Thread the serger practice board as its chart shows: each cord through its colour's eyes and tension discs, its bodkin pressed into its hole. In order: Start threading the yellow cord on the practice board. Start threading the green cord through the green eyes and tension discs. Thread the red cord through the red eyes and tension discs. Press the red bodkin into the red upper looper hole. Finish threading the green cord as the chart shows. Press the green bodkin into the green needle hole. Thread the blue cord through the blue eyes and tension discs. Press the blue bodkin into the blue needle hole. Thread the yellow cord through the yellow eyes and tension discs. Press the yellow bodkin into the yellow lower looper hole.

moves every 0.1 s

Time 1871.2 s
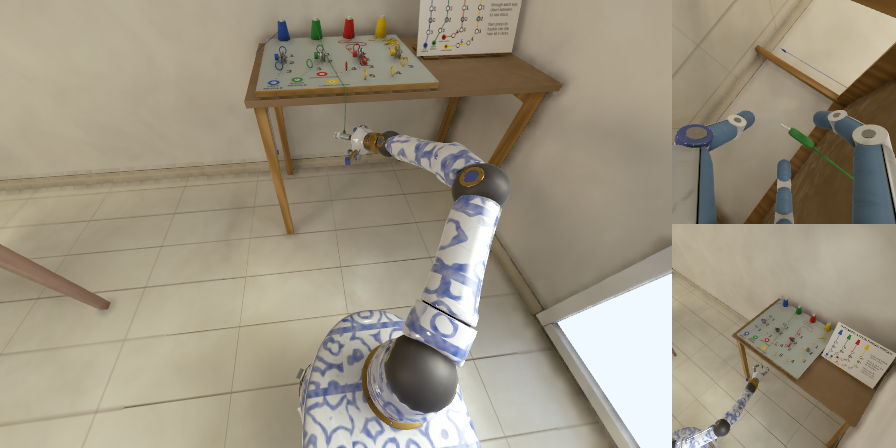C551 R512633453456544578478410538075t500454647i539523646m461523646e567582332 E494551

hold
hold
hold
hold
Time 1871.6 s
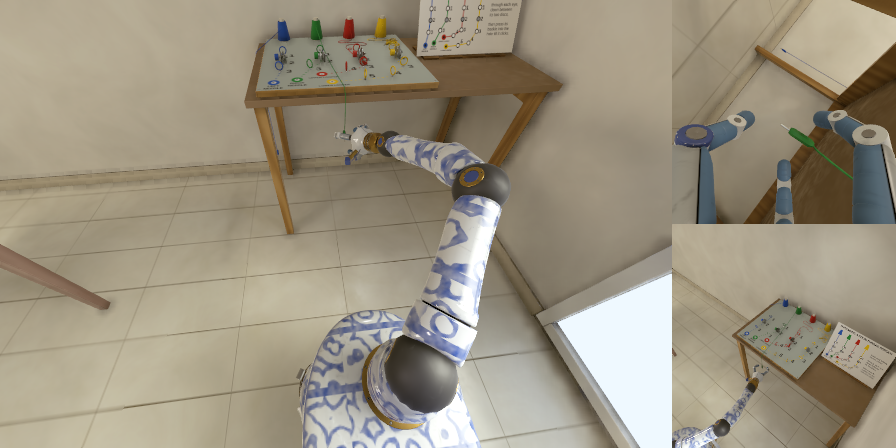C551 R512633453456544578478410538075t500454647i539523646m461523646e567582332 E494551

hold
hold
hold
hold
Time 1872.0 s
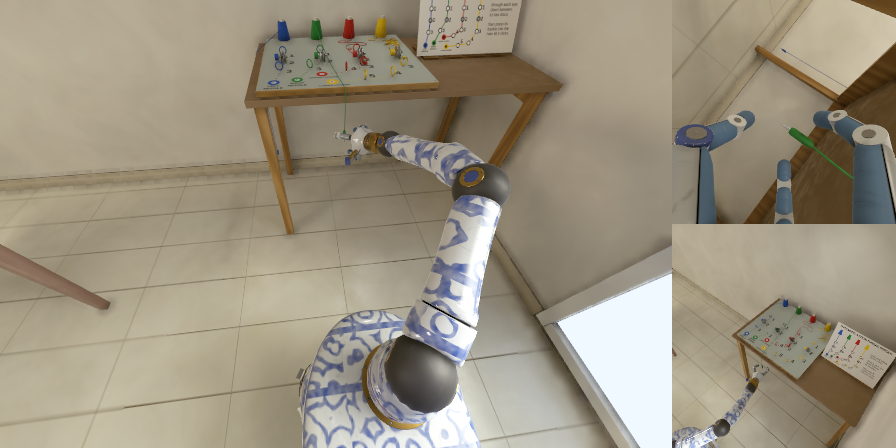C551 R512633453456544578478410538075t500454647i539523646m461523646e567582332 E494551

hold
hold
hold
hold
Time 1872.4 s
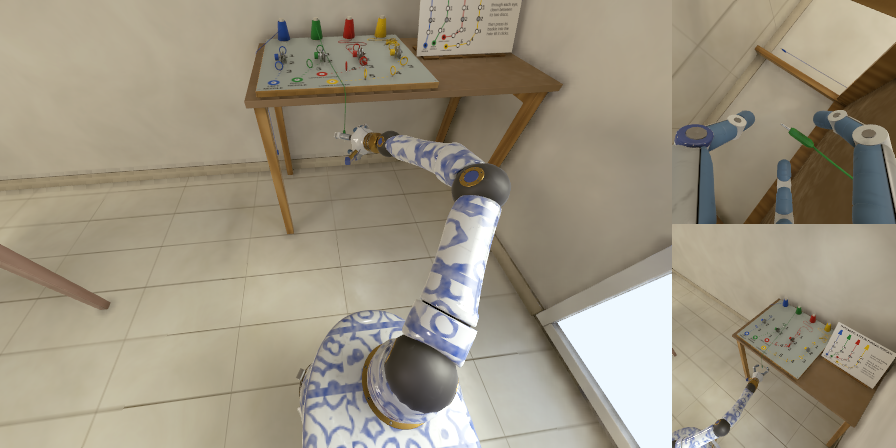C551 R512633453456544578478410538075t500454647i539523646m461523646e567582332 E494551

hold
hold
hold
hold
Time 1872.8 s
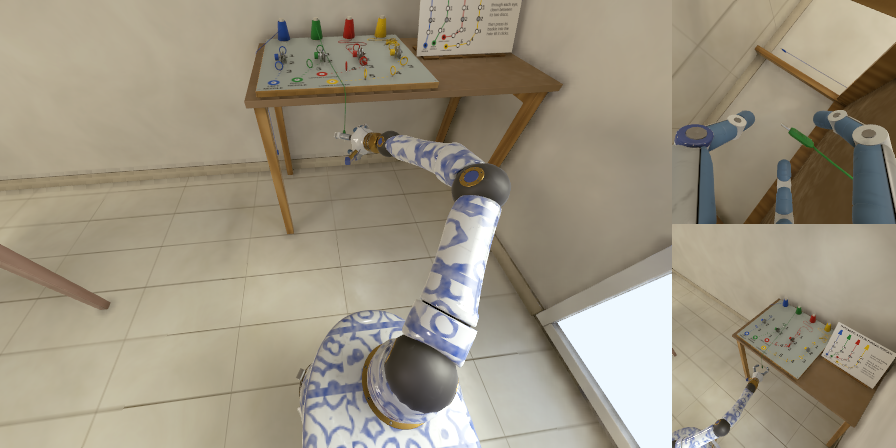C551 R512633453456544578478410538075t500454647i539523646m461523646e567582332 E494551

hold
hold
Rt500501500
Rt500506494i495497495m505497495
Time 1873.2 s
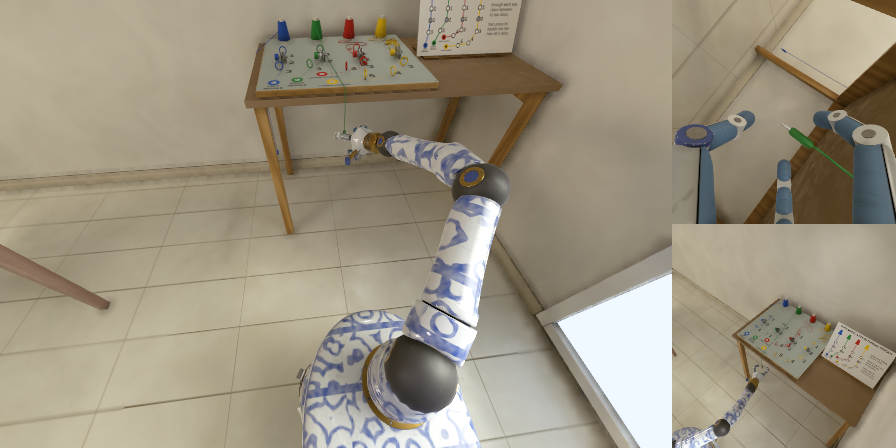C551 R512633453456544578478410538075t500455647i539523646m461523646e567582332 E494551

Rt500510491i490494489m510494489
Rt500512487i489493487m511493487
Rt500512491i490494491m510494491
Ri491495496m509495496
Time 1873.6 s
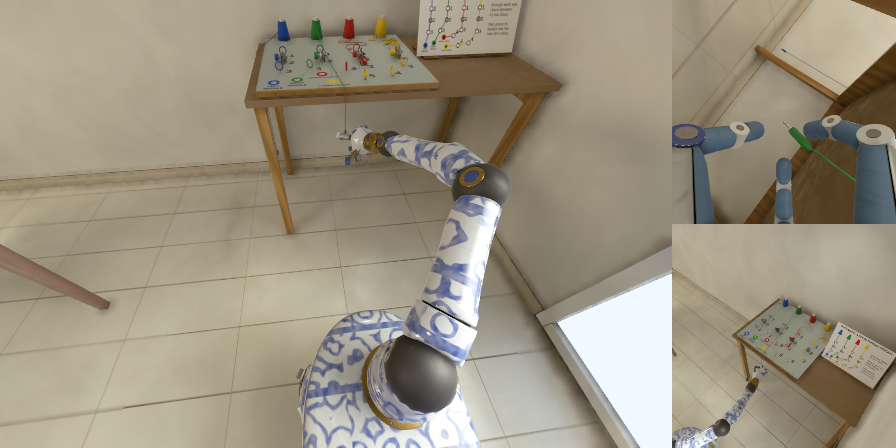C551 R512633453456544578478410538045t500470634i526515633m474515633e567582332 E494551

Ri491495499m509495499
Rt500502499i495497499m505497499
Rt500504500i496498500m504498500
Rt500505500i498499500m502499500
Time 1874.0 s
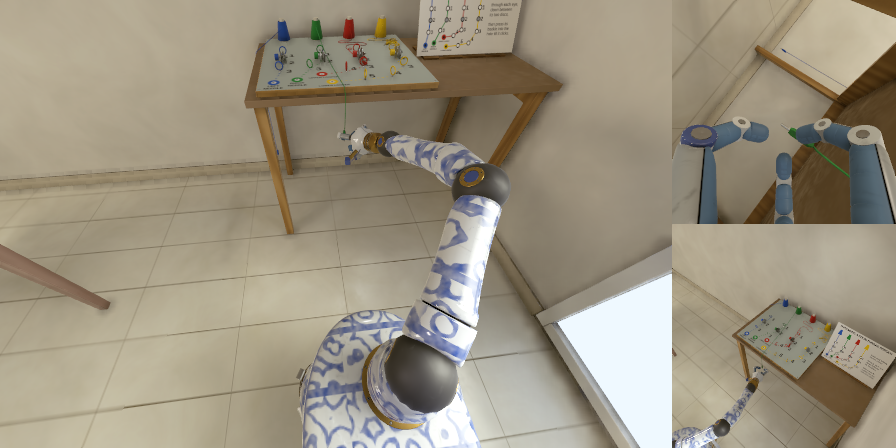C551 R512633453456544578478410538031t500474633i519511633m480511633e567582332 E494551

Rt500503500i499500500m501500500
Rt500503499i498499499m502499499
Rt500502500i499500500m501500500
Rt500501499i498498499m502498499
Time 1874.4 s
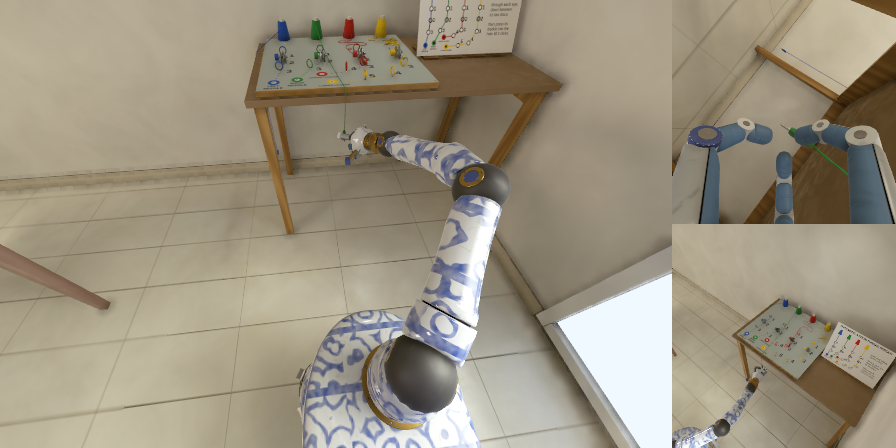C551 R512633453456544578478410538027t500478633i518511632m482511632e567582332 E494551

Rt500501499i498498499m502498499
Rt500501500i501500500m499500500
Rm499501501
Ri501501501m499501501
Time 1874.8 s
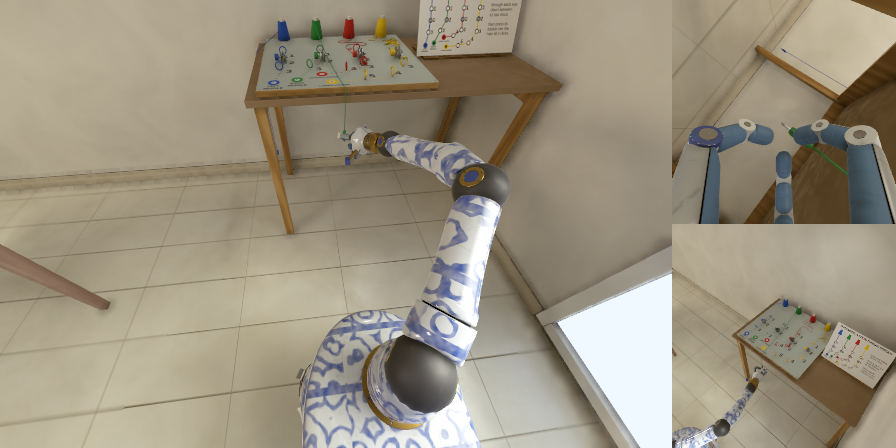C551 R512633453456544578478410538026t500479632i518510632m482510632e567582332 E494551

hold
hold
hold
hold
